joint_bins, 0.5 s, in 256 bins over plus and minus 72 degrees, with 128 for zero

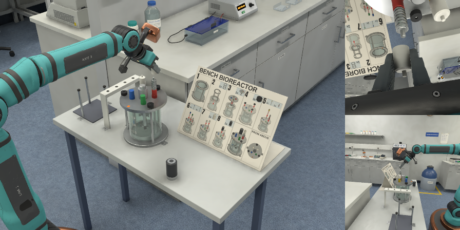R joints -18 -11 103 0 49 0, 655 199 317, 59 20 -78, -32 95 0, 23. Camera -20 -1125 1072, 41 73 -55, 86 -51 -3

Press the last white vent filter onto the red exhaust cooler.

128 128 130 128 126 128 1
